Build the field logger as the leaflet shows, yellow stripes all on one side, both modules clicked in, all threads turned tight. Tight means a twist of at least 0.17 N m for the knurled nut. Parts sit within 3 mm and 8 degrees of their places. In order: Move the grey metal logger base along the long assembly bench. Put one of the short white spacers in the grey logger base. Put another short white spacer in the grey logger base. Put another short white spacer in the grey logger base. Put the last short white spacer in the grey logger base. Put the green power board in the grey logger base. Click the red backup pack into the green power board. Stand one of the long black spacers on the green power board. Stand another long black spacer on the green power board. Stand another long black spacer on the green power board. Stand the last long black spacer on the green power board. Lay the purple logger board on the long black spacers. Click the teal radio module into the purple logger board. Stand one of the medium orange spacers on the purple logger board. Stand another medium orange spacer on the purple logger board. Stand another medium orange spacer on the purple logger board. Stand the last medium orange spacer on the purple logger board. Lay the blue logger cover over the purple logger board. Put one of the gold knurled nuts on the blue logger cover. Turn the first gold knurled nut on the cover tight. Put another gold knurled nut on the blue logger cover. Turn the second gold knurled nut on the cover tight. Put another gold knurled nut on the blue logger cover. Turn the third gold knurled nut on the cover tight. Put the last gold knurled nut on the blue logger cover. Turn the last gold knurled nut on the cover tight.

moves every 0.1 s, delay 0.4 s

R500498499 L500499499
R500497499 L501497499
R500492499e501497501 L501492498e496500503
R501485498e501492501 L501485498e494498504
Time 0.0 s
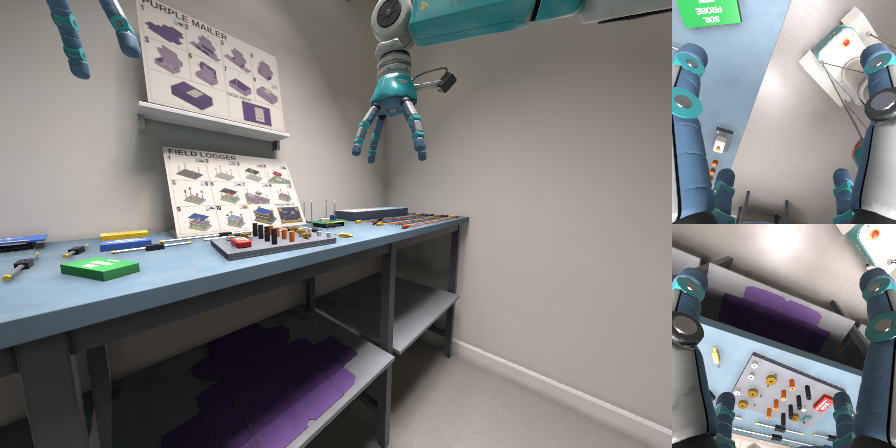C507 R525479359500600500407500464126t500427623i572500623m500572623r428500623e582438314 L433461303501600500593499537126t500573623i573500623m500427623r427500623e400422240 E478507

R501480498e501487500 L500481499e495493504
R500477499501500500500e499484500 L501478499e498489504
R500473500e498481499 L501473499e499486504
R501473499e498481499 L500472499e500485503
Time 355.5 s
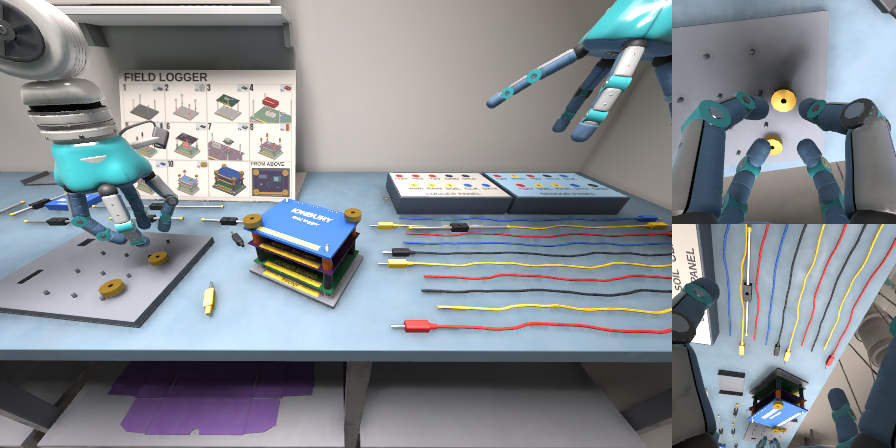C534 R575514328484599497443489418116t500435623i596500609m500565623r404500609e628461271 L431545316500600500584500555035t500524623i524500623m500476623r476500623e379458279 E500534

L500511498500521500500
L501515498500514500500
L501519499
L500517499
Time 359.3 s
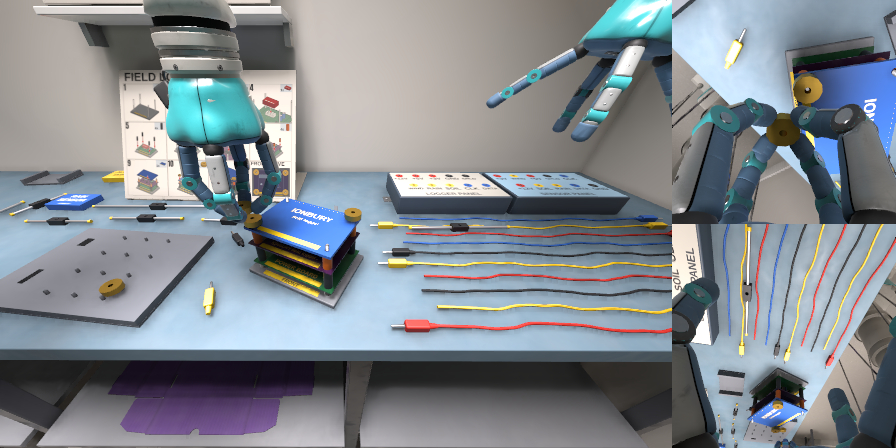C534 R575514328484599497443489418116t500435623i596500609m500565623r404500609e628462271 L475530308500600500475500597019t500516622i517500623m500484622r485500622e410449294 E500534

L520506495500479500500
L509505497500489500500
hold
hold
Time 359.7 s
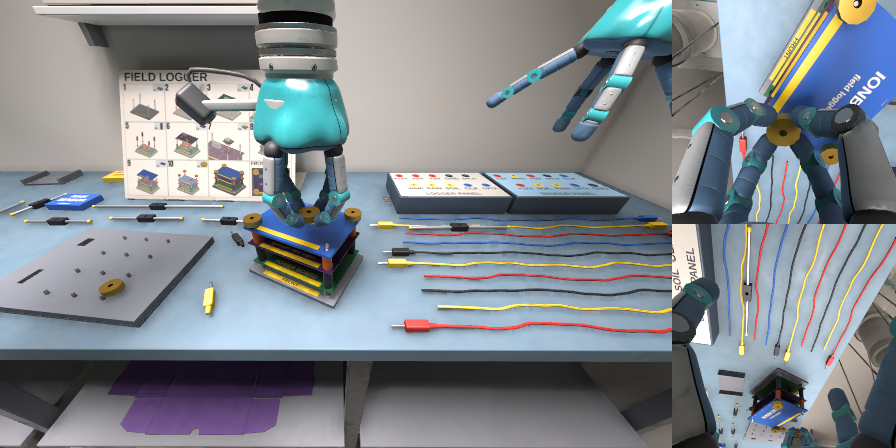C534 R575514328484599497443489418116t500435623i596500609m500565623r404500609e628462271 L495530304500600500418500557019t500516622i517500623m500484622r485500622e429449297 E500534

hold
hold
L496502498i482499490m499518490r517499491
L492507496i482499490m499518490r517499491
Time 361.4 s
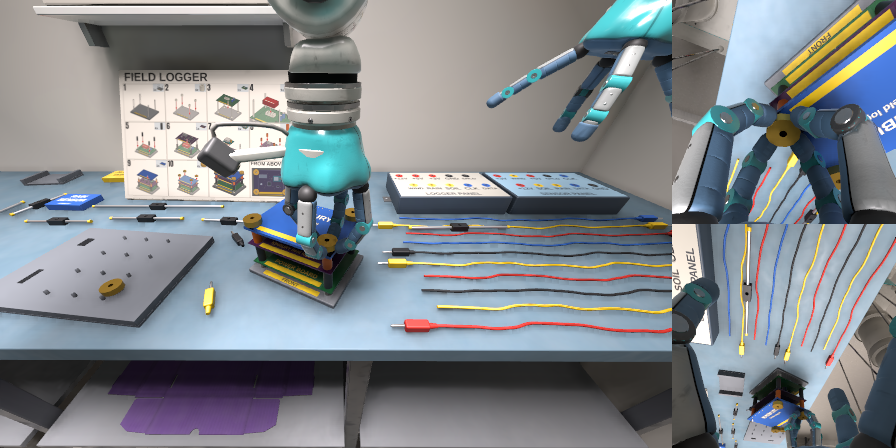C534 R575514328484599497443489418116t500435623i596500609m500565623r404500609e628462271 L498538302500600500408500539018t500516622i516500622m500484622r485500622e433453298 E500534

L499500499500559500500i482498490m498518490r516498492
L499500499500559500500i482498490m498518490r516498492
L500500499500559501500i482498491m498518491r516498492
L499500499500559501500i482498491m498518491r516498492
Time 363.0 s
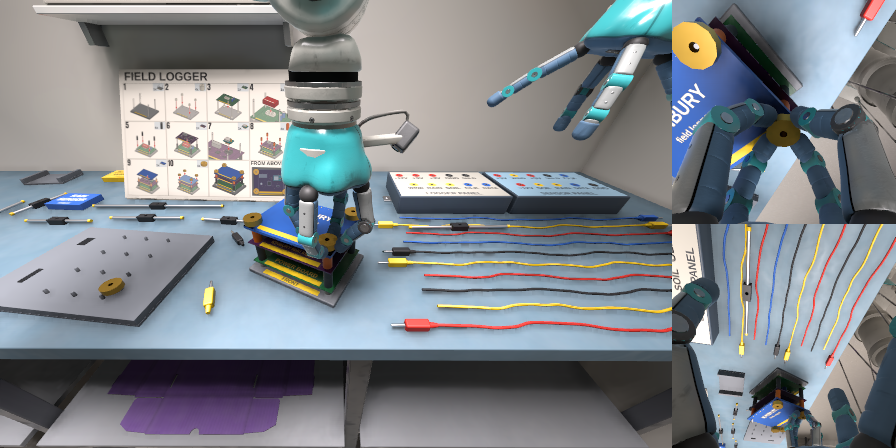C534 R575514328484599498443489418116t500435623i596500609m500565623r404500609e628462271 L498538302500600500588500453018t500515622i516500622m500484622r484500622e430458299 E500534

L501500500500559500500i483498491m497518490r517498491
L501500499500559500500i483498491m497518490r517498491
L501500499500559500500i483498491m497518490r517498491
L501500499500559501500t500490495i487498494m498514493r513498494e502499500
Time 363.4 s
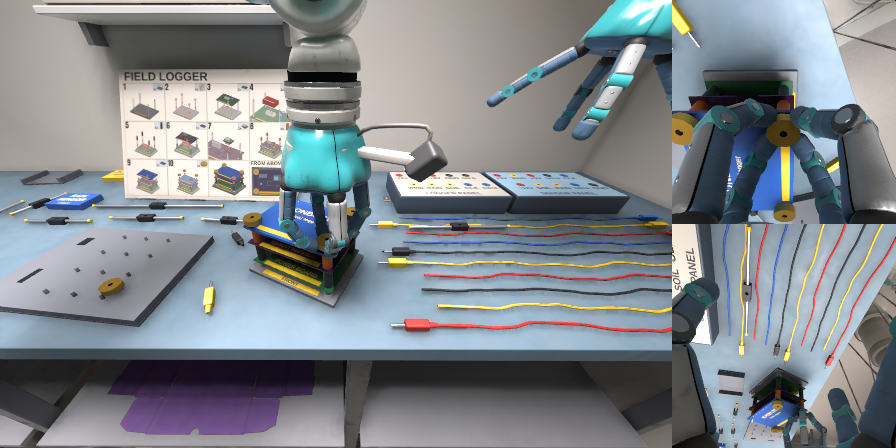C534 R575514328484599497443489418116t500435623i596500609m500565623r404500609e628462271 L497538302500600500520500402018t500516622i516500622m500484622r484500622e430460299 E500534

L501500499500559501500t500497498i495499498m499505498r505499498
L501500499499555500500t500501500i501500500m500499500r499500500
L500500499499534500500t500502500i502500500m500498500r498500500
L500500499500508500500t500503500i503500500m500497500r497500500
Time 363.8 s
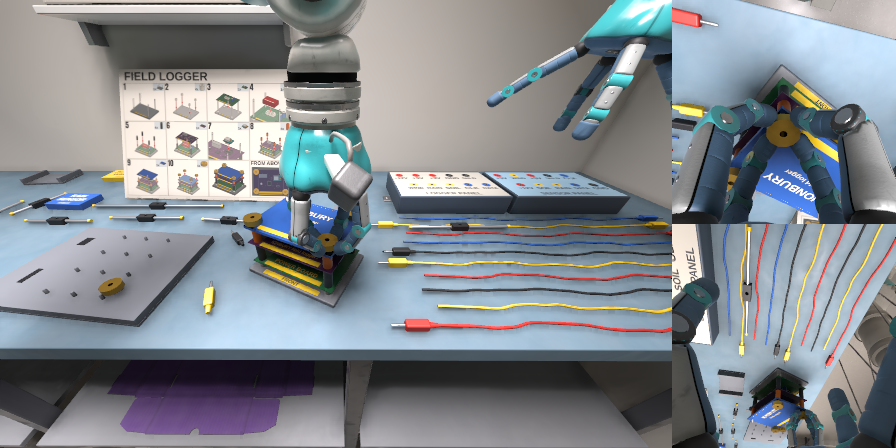C534 R575514328484599497443489418116t500435623i596500609m500565623r404500609e628462271 L498538302500600500437500422018t500516622i516500622m500484622r484500622e429461299 E500534

L500499499501479500500t500503500i503500500m500497500r497500500
L500498499501457500500
L500498499500447500500t500502500i502500500m500497500r497500500
L500498499500445500500i502500500
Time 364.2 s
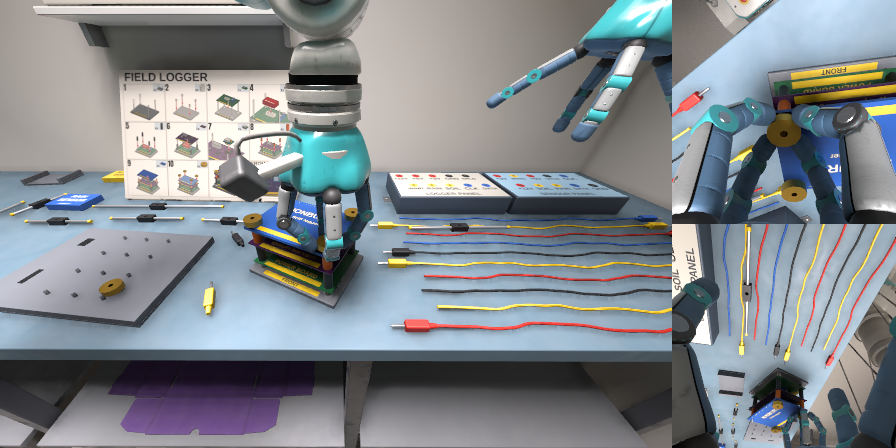C534 R575514328484599497443489418116t500435623i596500609m500565623r404500609e628462271 L498538302500600500401500484022t500517622i518500623m500482623r483500623e429462299 E500534

L500499499500444500500t500502500r498500500e503497500
L500498499501444500500
L500498499501445500500t500501501m500499501
L500499499500445500500
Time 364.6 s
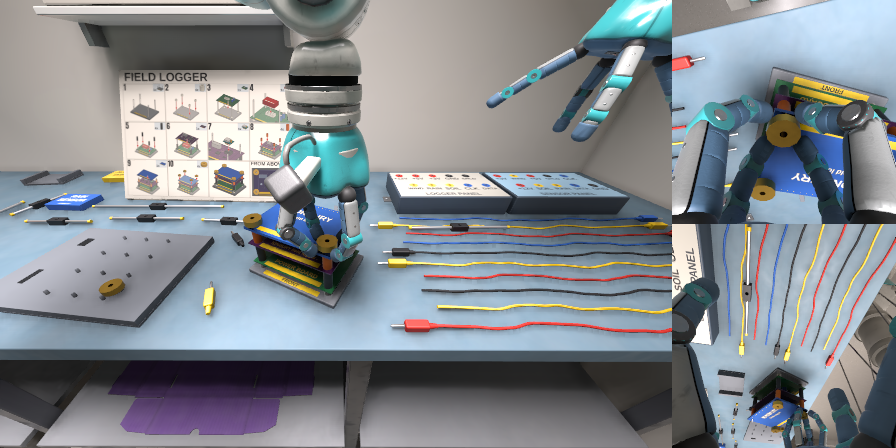C534 R575514328484599497443489418116t500435623i596500609m500565623r404500609e628462271 L498539302500600500423500436027t500520622i521500623m500480623r480500623e429462299 E500534

L500498500500445499500r499500500e501497499
Re499501501 L500498499501444500500
L500498499501444500500
L500497499501445500500
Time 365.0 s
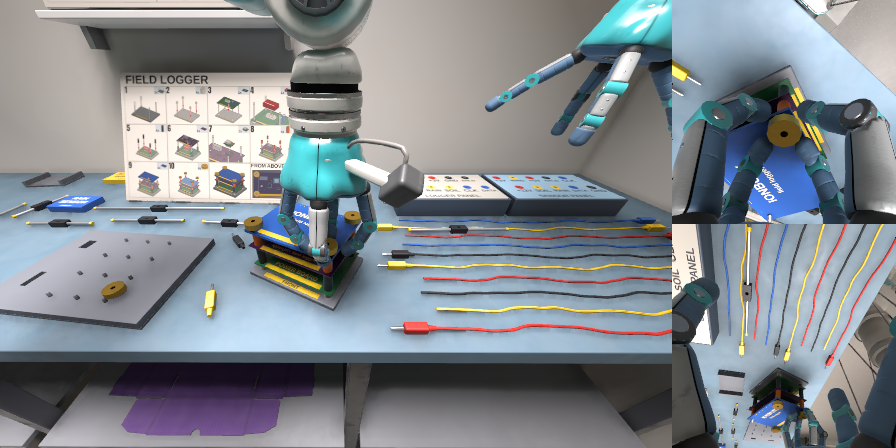C534 R575516328484599497443489418116t500435623i596500609m500565623r404500609e628462271 L498540302499600500497500400031t500522622i522500623m500478623r478500623e430462299 E500534

L499500499500445500500
L500498500500445500500
L500498499501445500500
L500498499501445500500
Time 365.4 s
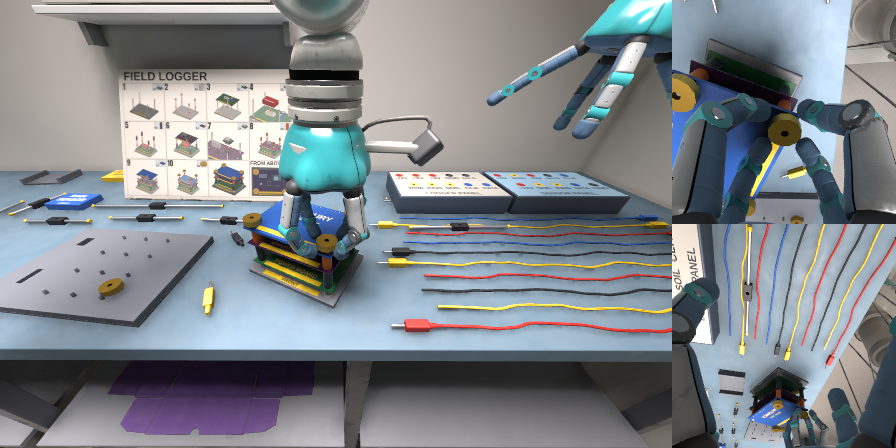C534 R575514328484599498443489418116t500435623i596500609m500565623r404500609e628461271 L498538302500600500573500432032t500522623i522500623m500477623r477500623e431458298 E500534

L500499499501445500500
L500499499500444500500
L500498499500444499500
L500498499501445500500e503493499
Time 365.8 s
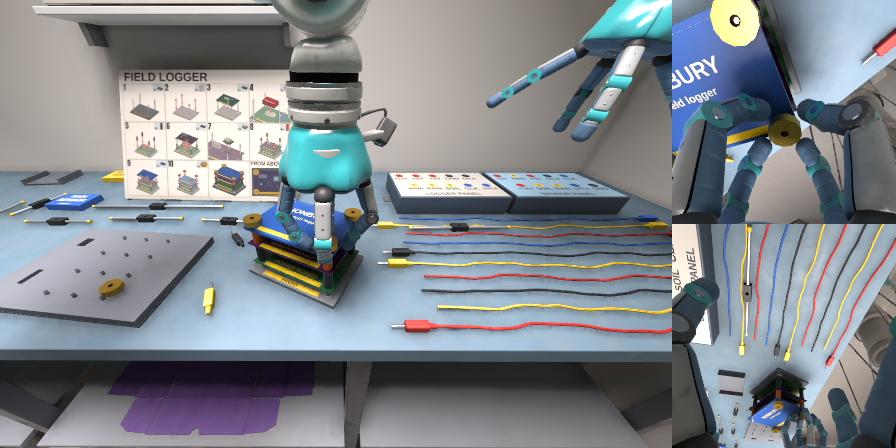C534 R575514328484599497443489418116t500435623i596500609m500565623r404500609e628461271 L498538302500600500600501508032t500522623i522500623m500477623r477500623e431458298 E500534

L500498499501445500500
L500498499500444500500
L499499499500444500500
L499499500500445500500
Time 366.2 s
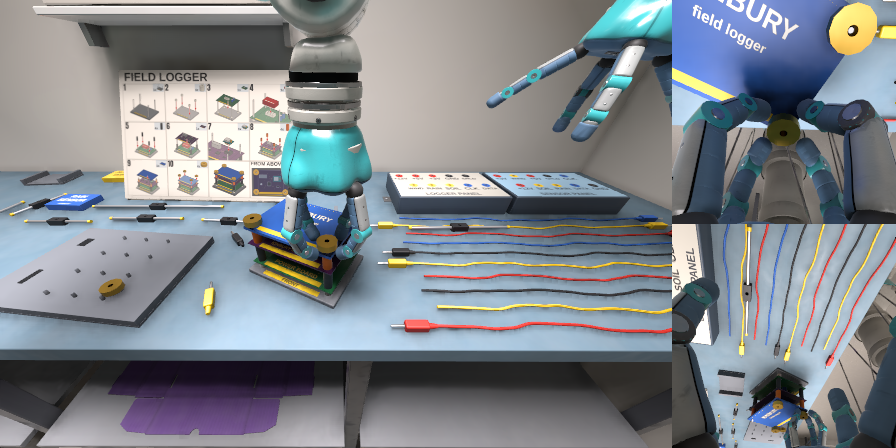C534 R575514328484599497443489418116t500435623i596500609m500565623r404500609e628461271 L498538302500600500560500580032t500522623i522500623m500477623r477500623e431457298 E500534

L500498499500445500500
L501498499501444500500t500495500i496500500m500505500r503500500
L500498499501445500500i491500500m500506500r510500500e504493499
L500498499500449500500t500495500i496500501
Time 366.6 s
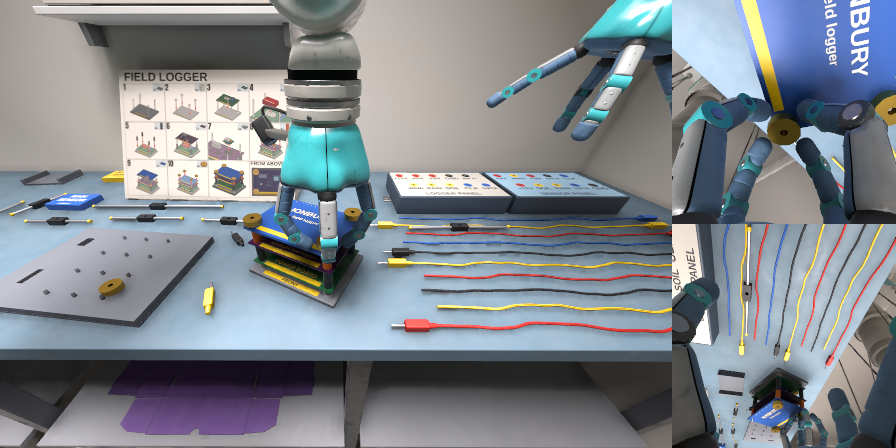C534 R575514328484599497443489418116t500435623i596500609m500565623r404500609e628461271 L497538302500600500480500598032t500522623i522500623m500477623r477500623e432454298 E500534

L500499499500468500500t500495500i495500500m500506500r505500500
L500499499500489500500t500499499i497500499m500503499
L500499499500498500500t500494497i489500495m500510496r508500496
Lt500489494i482500490m500517491r516500491
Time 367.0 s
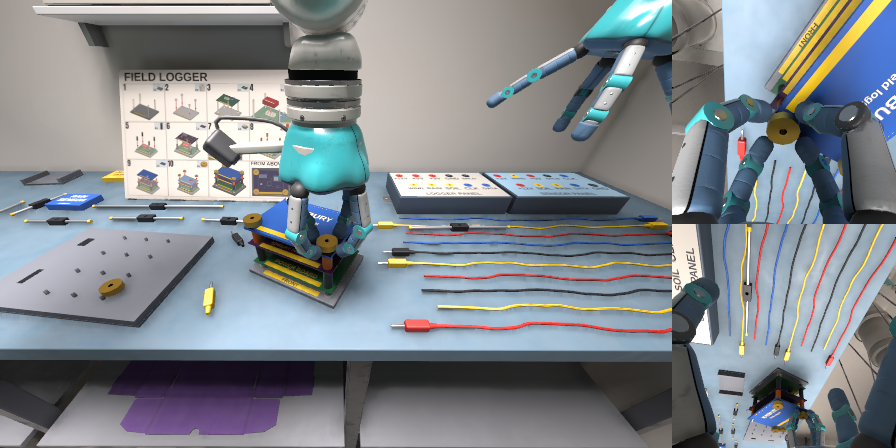C534 R575514328484599497443489418116t500435623i596500609m500565623r404500609e628461271 L498538302500600500414500550026t500519623i520500623m500480624r480500623e433452298 E500534

Lt500488494i481500490m500517490r517500490
L500499499500504500500t500491496i485500493m500513493r513500493
L500498499500524500500i486500493
L500498499500545500500
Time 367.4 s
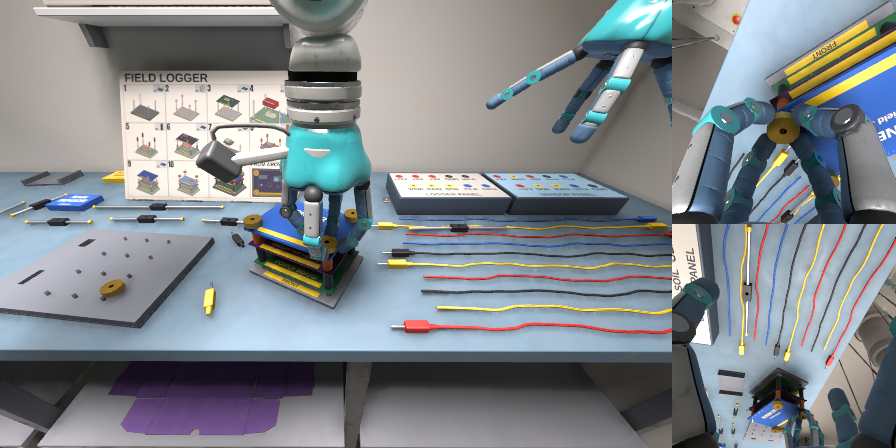C534 R575515328484599497443489418116t500435623i596500609m500565623r404500609e628462271 L498538302500600500403500524021t500517623i518500624m500482624r483500624e433452297 E500534

L500498499500554500500
L500498499500555500500
L500498499500555500500
L500498499500555500500
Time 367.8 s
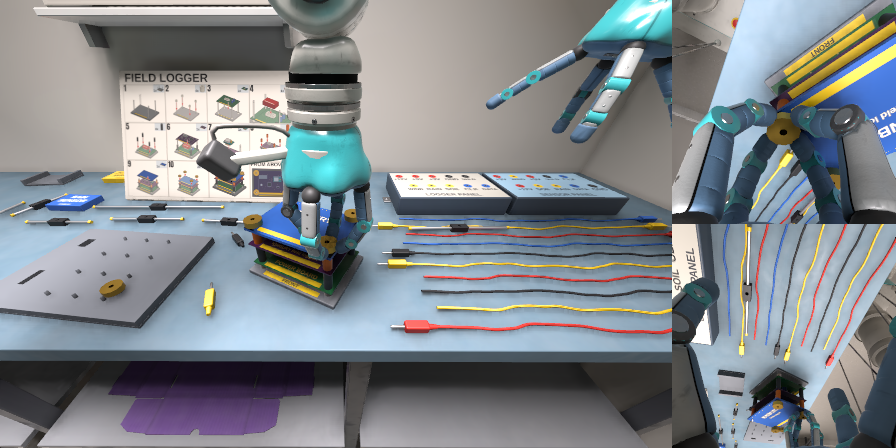C534 R575515328484599497443489418116t500435623i596500609m500565623r404500609e628462271 L498538302500600500408500538019t500516623i517500623m500484623r484500622e433452298 E500534

L500498499500555500500
L500498499500556500500
L500498499500556500500e499501500
L500498499500555500500
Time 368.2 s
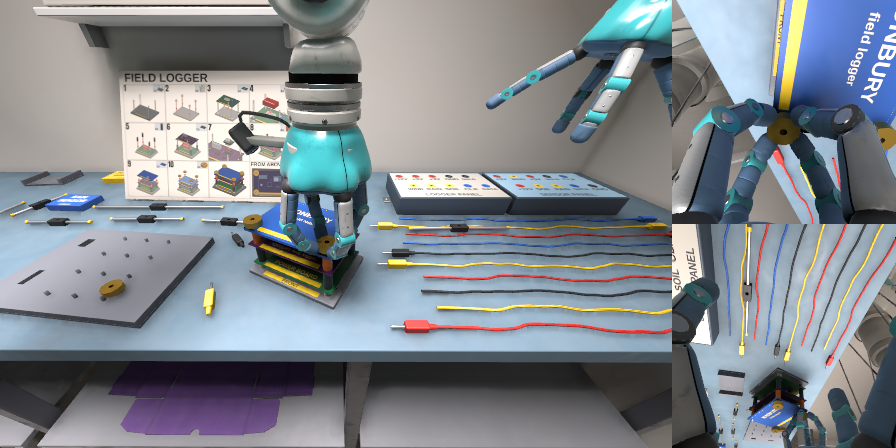C534 R575515328484599497443489418116t500435623i596500609m500565623r404500609e628462271 L498538302500600500466500594019t500516623i517500623m500484623r484500623e432455298 E500534

L500498499500555500500
L500498500500556500500
L500498500500556500500
L500498500500555500500
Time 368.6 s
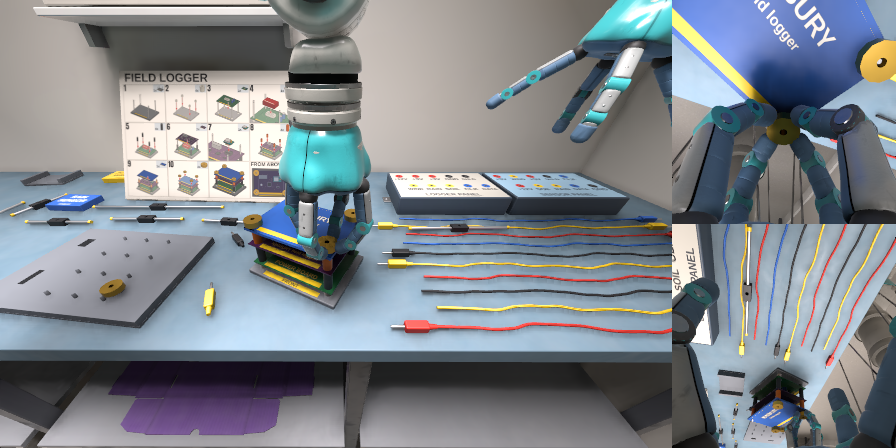C534 R575515328484599497443489418116t500435623i596500609m500565623r404500609e628461271 L498538302500600500547500588019t500516623i517500623m500483623r484500623e431456298 E500534

L500498500500555500500t500490495i484501492m500515493r515501493
L500498500500556501500t500489494i482501490m500517491r517501491
L500498500500556501500t500488493i481501489m500519490r519501490
L500498499500555500500
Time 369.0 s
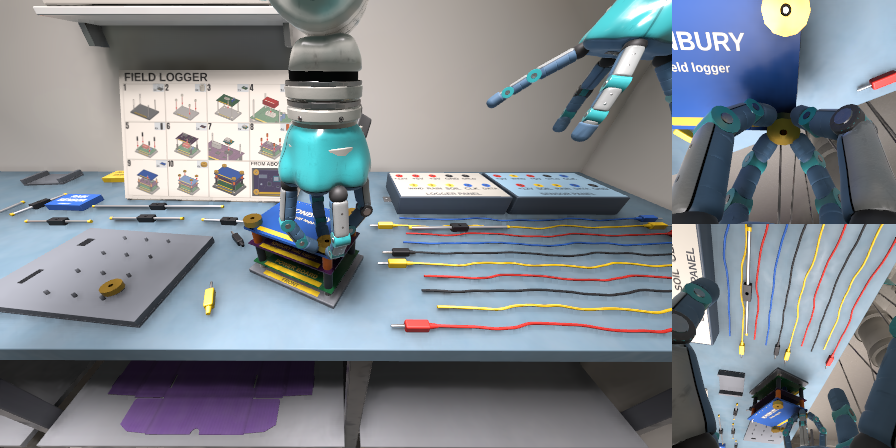C534 R575514328484599498443489418116t500435623i596500609m500565623r404500609e628461271 L498538302500600500597500523019t500516623i516500623m500483623r484500623e431458299 E500534

L500498500500555500500t500488494
L500498500499556500500i481501490r518501490e500500500
L500498500499556500500t500489495i483501491m500516492r517501491
L500498499500555500500t500489494i482501490m500517491r517501490
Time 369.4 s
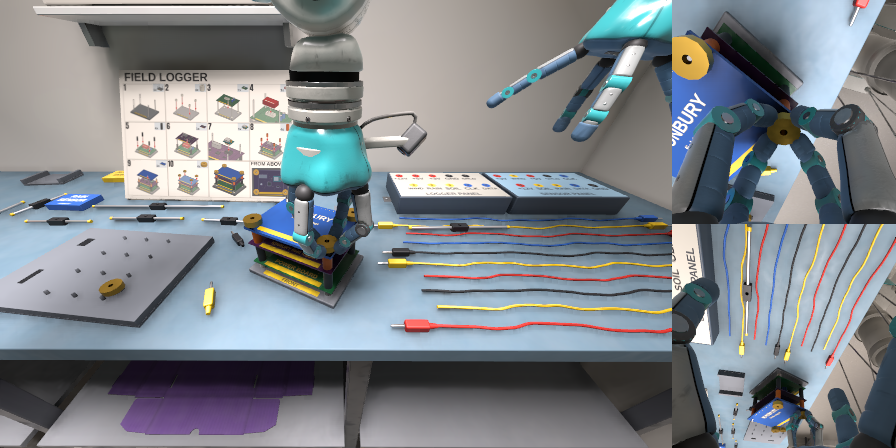C534 R575514328484599497443489418116t500435623i596500609m500565623r404500609e628461271 L498538302499600500582500443019t500516622i516500623m500484623r484500623e430460299 E500534

L500498499500555500500t500488494i481501490r518501490
L500498499500556500500i481501490m500518490r518501490
L500498499500556500500t500492496i487501494m500512494r513501494
L500498499500555500500t500494497i490501495m500509495r510501495
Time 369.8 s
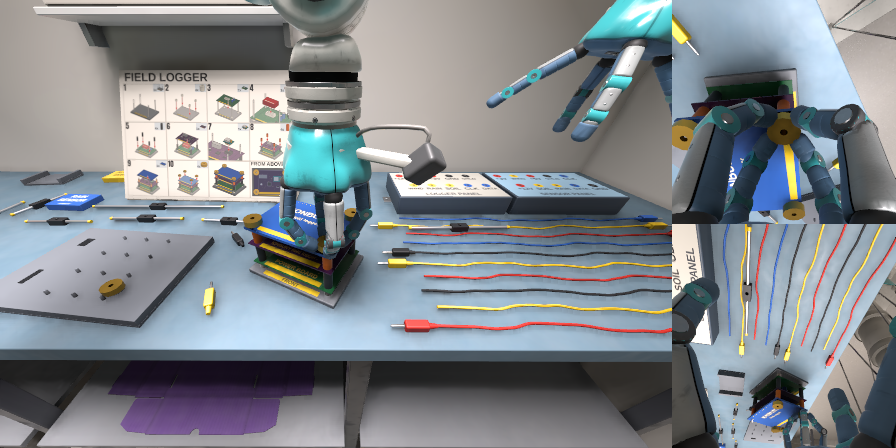C534 R575514328484599497443489418116t500435623i596500609m500565623r404500609e628461271 L498538302500600499512499401019t500516622i516500623m500484623r484500623e430460299 E500534

L501498499500555500500t500498499i496500499m500503499r503500499
L501498499500552500500t500501500i501500500m500499500r499500500
L500498499500532500500t500502500i502500500m500498500r498500500
L500498499500507500500t500503500i503500500m500497500r497500500
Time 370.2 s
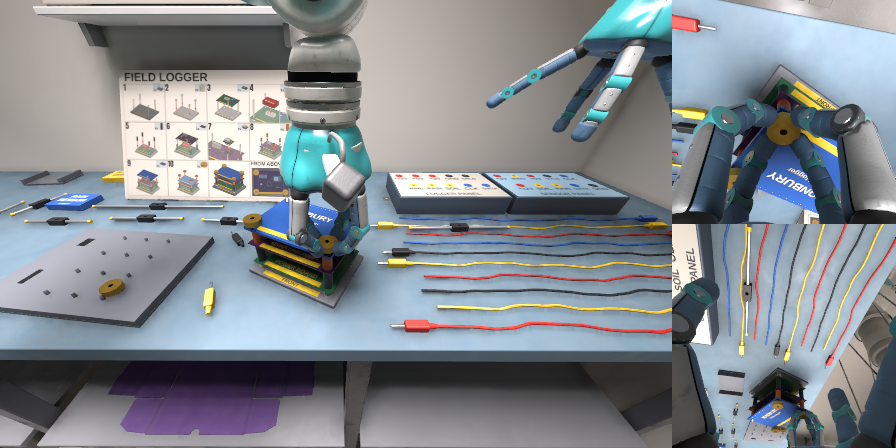C534 R575514328484599497443489418116t500435623i596500609m500565623r404500609e628461271 L497538302500600500434500425019t500516622i516500623m500484623r484500622e429461299 E500534

L500499499500478500500t500503499i503500499m500497499r497500499e501498500
L500499499500456500500t500503500m500497500
L500499499500447500500i503500500m500497500r497500500
L500499499500445500500e503498500
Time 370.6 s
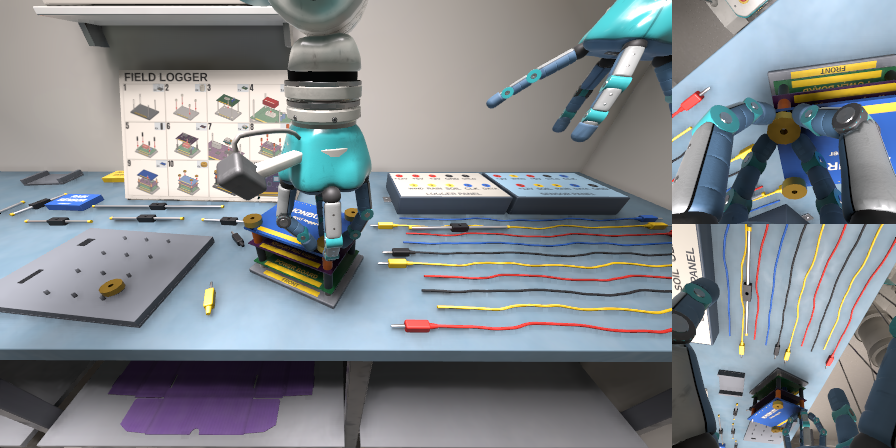C534 R575514328484599497443489418116t500435623i596500609m500565623r404500609e628461271 L498538302500600500401500484023t500518623i518500623m500482623r482500623e429462299 E500534

L500499499500445500500t500501500
L500499499501445500500
L500499499500445500500t500501500
L500498499500444500500e501496499
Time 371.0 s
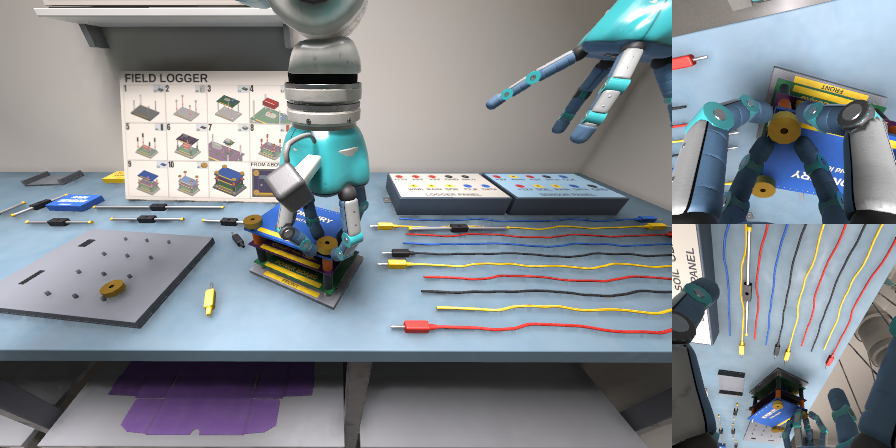C534 R575515328484599497443489418116t500435623i596500609m500565623r404500609e628462271 L498538302500600500423500436029t500521623i521500623m500479623r480500622e429462299 E500534

L499499499500444500500
L500498499501445500500
L500497500501445500500
L500499499500445500500
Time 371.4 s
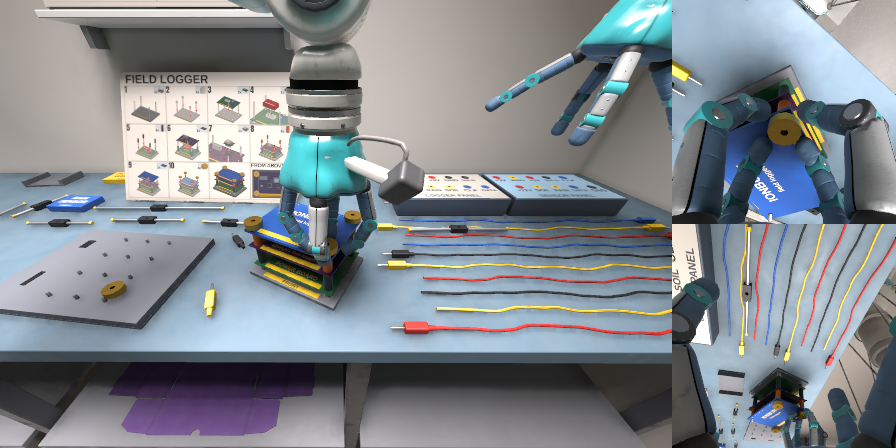C534 R575516328484599497443489418116t500435623i596500609m500565623r404500609e628462271 L498539302500600500497500400031t500522623i522500623m500478623r478500623e430462299 E500534

L500499499500444500500
L500499499501444500500
L500499499501445500500
L500499499500445500500e503496500
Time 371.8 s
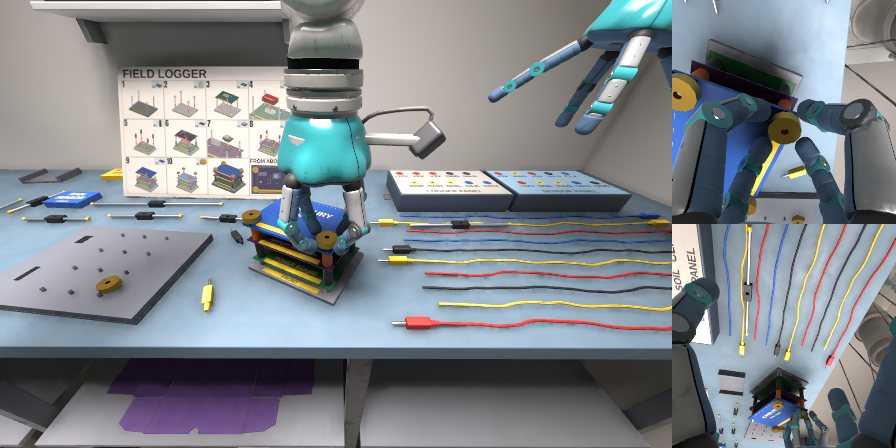C534 R575513328484599498443489418116t500435623i596500609m500565623r404500609e628461271 L498536302500600500572500431031t500522623i522500623m500478623r478500623e430458299 E500534

L500498499500445500500
L500499499501445500500
L499500499501444500500
L500498500500444500500
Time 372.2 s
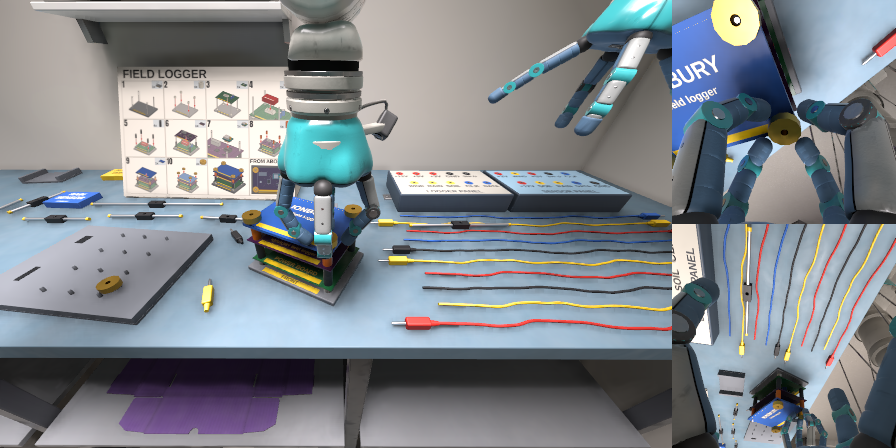C534 R575513328484599497443489418116t500435623i596500609m500565623r404500609e628461271 L498536302500600500600500508031t500522623i522500623m500478623r478500623e430457298 E500534

L500498499500445500500e502493499
L500499499501445500500
L500498499501445500500
L500498499500444500500
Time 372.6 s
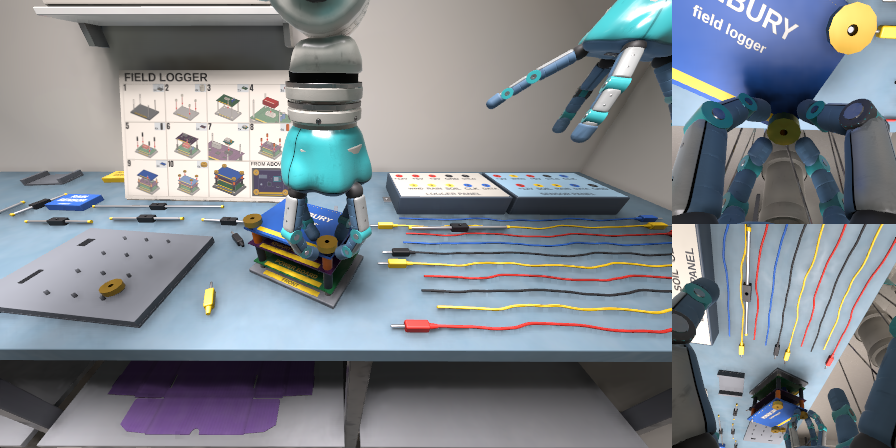C534 R575515328484599497443489418116t500435623i596500609m500565623r404500609e628461271 L498538302500600500560500580031t500522623i522500623m500478623r478500623e431457298 E500534

L500499499500444500500
L500499499501445500500t500497500i496500500m500504500r503500500
L500498499501445500500t500490500i495500500m500505500r509500500
L500498499500449500500r504500500
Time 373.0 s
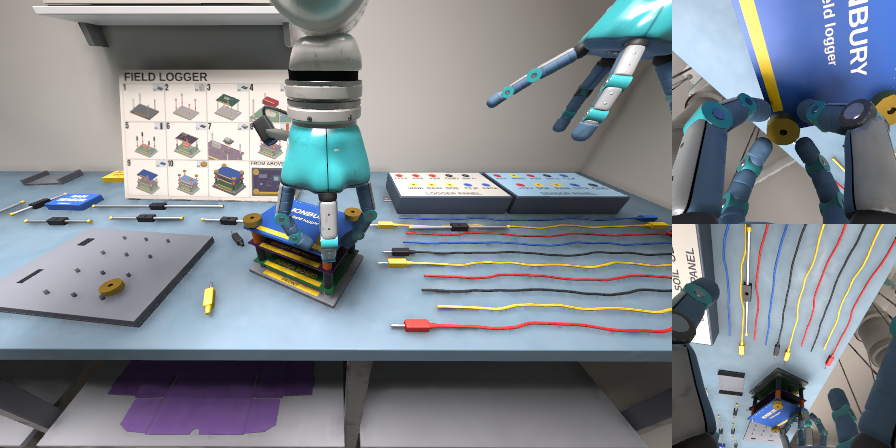C534 R575514328484599497443489418116t500435623i596500609m500565623r404500609e628461271 L498538302500600500480500598031t500522623i522500623m500478623r478500623e432454298 E500534

L499499499500468500500t500496500i495500500m500505500r505500500
L500499499t500502500i495500500m500505500r504500500
L500499499500498500500t500497498i496500498m500504498r504500498
L500499499t500490495i489500494m500511494r511500494
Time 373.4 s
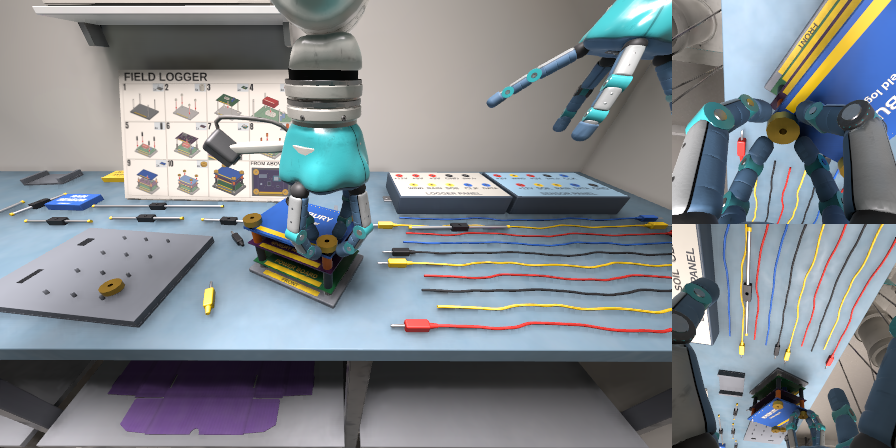C534 R575514328484599497443489418116t500435623i596500609m500565623r404500609e628461271 L498538302500600500414500550026t500520623i520500623m500480623r480500623e433453298 E500534

Lt500485493i482500489m500518489r518500489
Lt500486493i481500489m500519489r519500489
hold
L500498499500513500500i482500490
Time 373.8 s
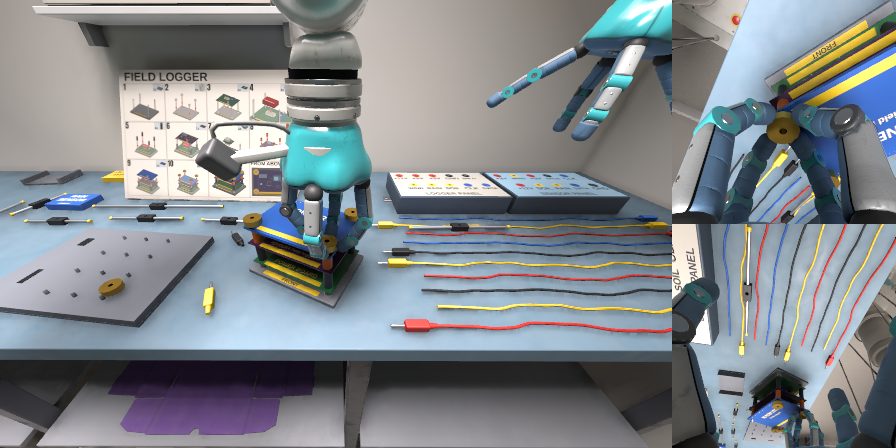C534 R575514328484599497443489418116t500435623i596500609m500565623r404500609e628461271 L498538302500600500403500524021t500517623i517500624m500483624r483500624e433452298 E500534

L500498499500535500500e500500500
L500498499500550500500
L500498499500555500500
L500498499499556500500
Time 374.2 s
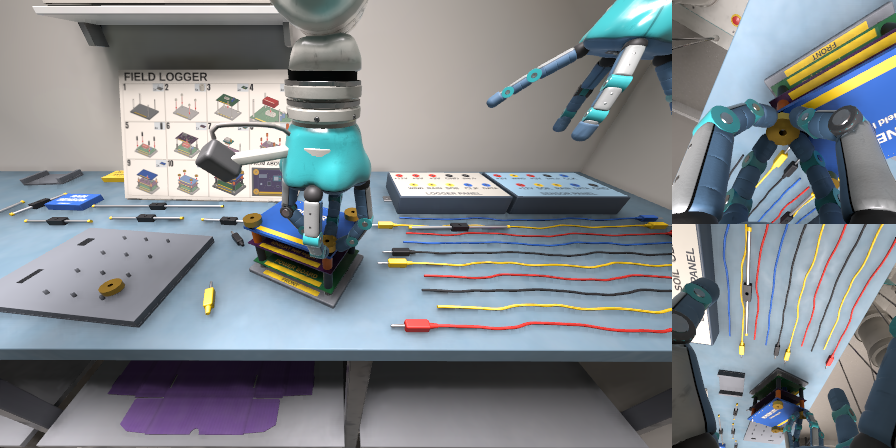C534 R575514328484599497443489418116t500435623i596500609m500565623r404500609e628461271 L498538302500600500403500524018t500515623i516500622m500484622r485500622e433452298 E500534

L500498499499555500500
L500498499500555500500
L500498499500555500500
L500498499500556500500
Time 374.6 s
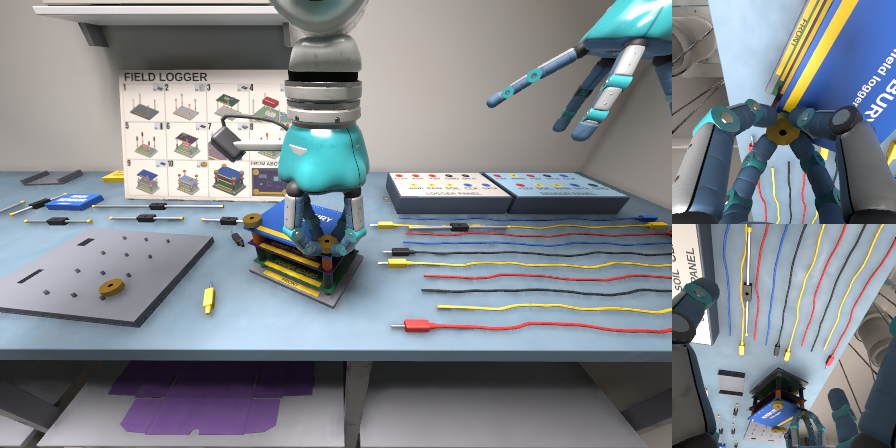C534 R575514328484599497443489418116t500435623i596500609m500565623r404500609e628461271 L498538302500600500438500579018t500515623i516500622m500484622r485500622e433453298 E500534

L499498499500556500500
L499498499500556500500i482499490r518499490
L499498499500556500500t500486493i483499491r518499490
L499498499500555500500i483499491m500518490r518499490
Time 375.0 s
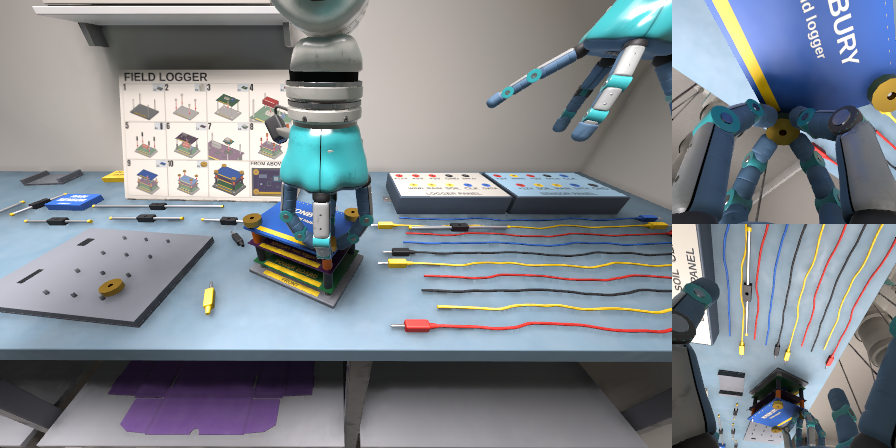C534 R575514328484599497443489418116t500435623i596500609m500565623r404500609e628461271 L498538302500600500517500599018t500515623i516500622m500484622r485500622e432456298 E500534

L499498499500555500500i483499491r518499490e500500500
L499498500500555500500i483499490r518499490
L499498500500556501500i483498490r518498490
L499498500500556501500i483498490r518498490
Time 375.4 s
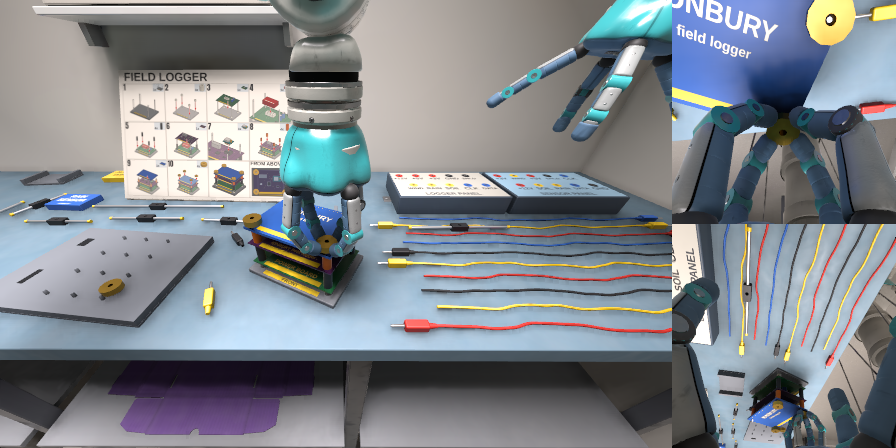C534 R575514328484599497443489418116t500435623i596500609m500565623r404500609e628461271 L498538302500600500585500552018t500515623i516500622m500484622r485500622e431458298 E500534

L500498500500556500500i483498491r518498490
L500498500500555500500i483498491r518498490
L500498500500555500500i483498491r518498490
L500498500500556500500i483498491r518498490
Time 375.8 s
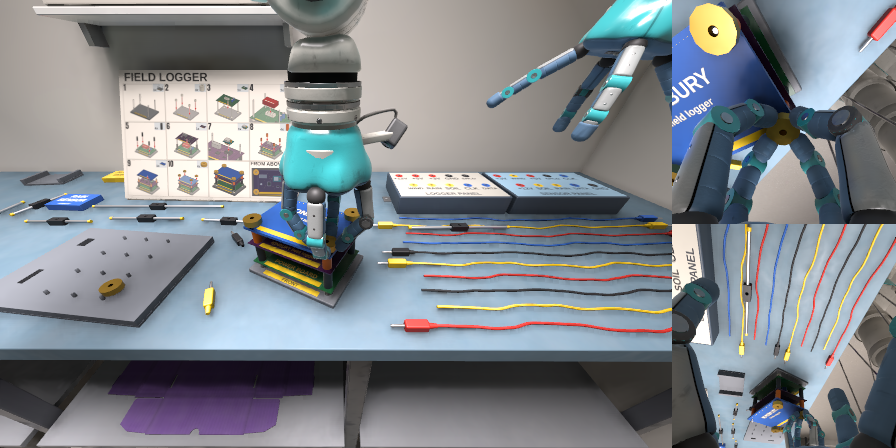C534 R575514328484599497443489418116t500435623i596500609m500565623r404500609e628461271 L498538302500600500596500471018t500515623i516500622m500484622r485500622e430459299 E500534

L500498500500555500500i483498491r518498490
L500498500500555500500t500486492i483498491r518498490
L501498500500556500500i483498491r518498490
L501498500500556500500i483498491r518498490
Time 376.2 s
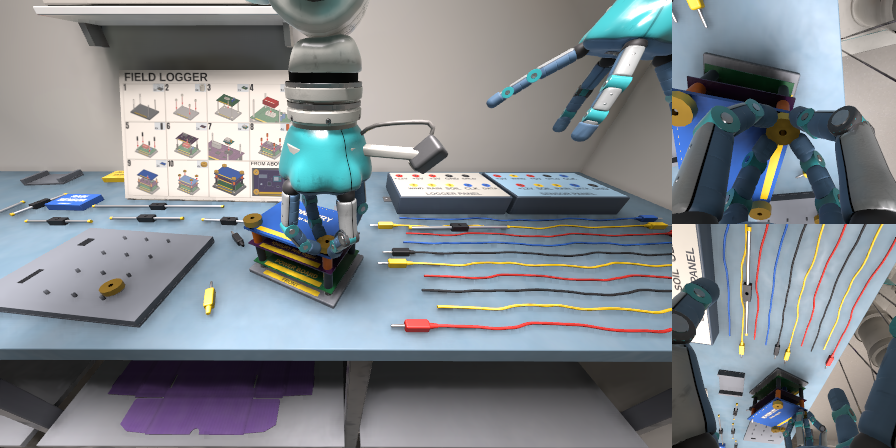C534 R575514328484599497443489418116t500435623i596500609m500565623r404500609e628461271 L498538302500600500542500409018t500515623i516500622m500484622r485500622e430460299 E500534

L501498500500556500500i483498491r518498490e503499500
L501498500500555500500t500493497i491499496m500510496r509499496
L501498499500555500500t500501500i499500500m500501500r500500501
L501498499500542500500t500502500i501500500m500499500r498500500
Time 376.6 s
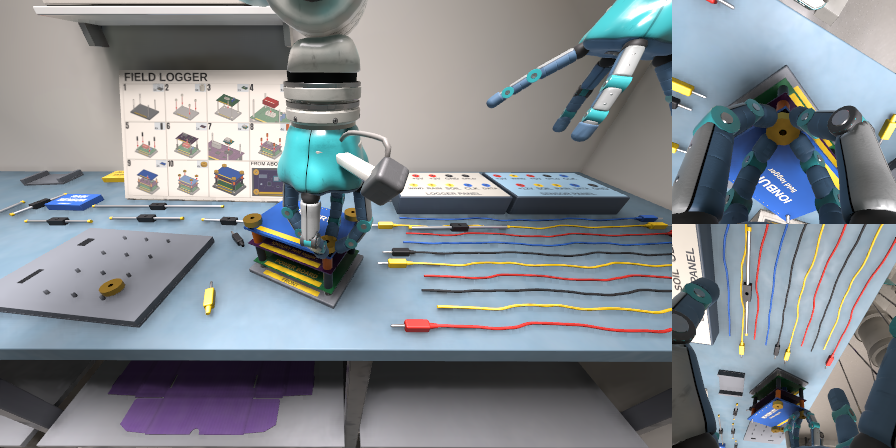C534 R575514328484599497443489418116t500435623i596500609m500565623r404500609e628461271 L497538302500600500461500408018t500515623i516500622m500484622r485500622e429462299 E500534

L501499499500520500500t500502500i503500500m500497500r497500500
L501499499500492500500t500503499i503500499m500496499r497500499
L500499499500466500500t500505500i505500500m500495500r495500500
L500499499500451500500t500505500i503500500m500497500r496500500
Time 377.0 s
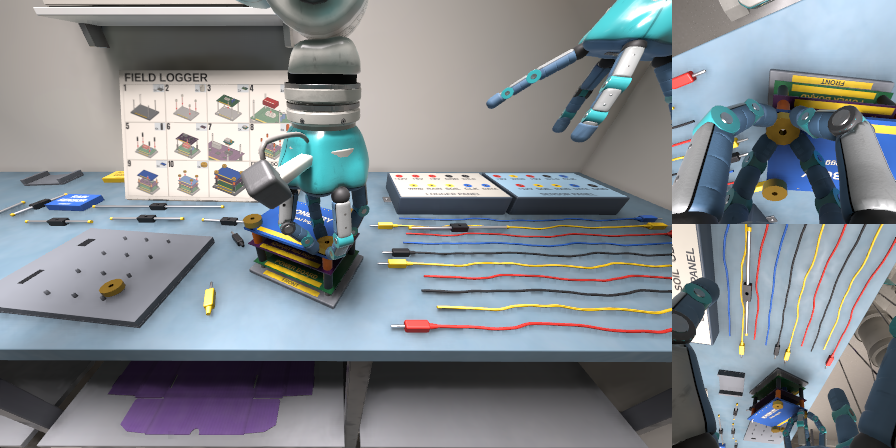C534 R575515328484599497443489418116t500435623i596500609m500565623r404500609e628461271 L497538302500600500405500468019t500515623i517500623m500483623r484500623e429462299 E500534

L500499499501445500500e502497500
L500498499501444500500i501500500
L500498499501445500500
L499500499500445500500m500499500
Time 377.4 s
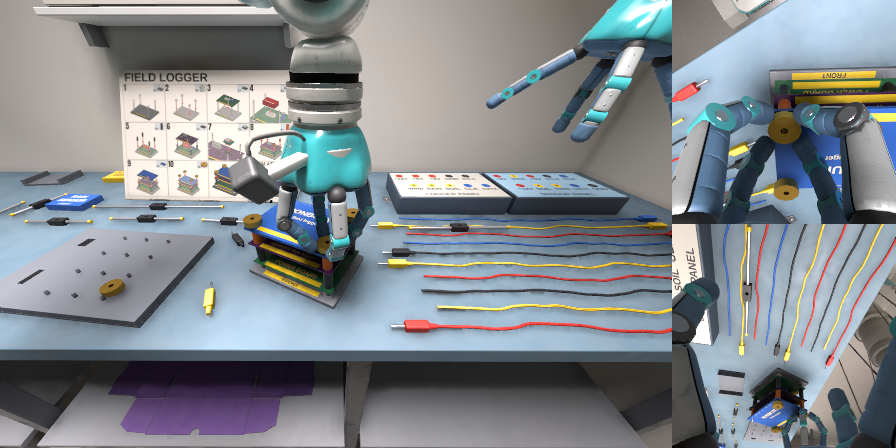C534 R575515328484599497443489418116t500435623i596500609m500565623r404500609e628461271 L498538302500600500407500462026t500519623i520500622m500480622r481500623e429462299 E500534

L500499500500445500500e501497499
L500498500501444500500
L500498499501444500500
L500497499500445499500
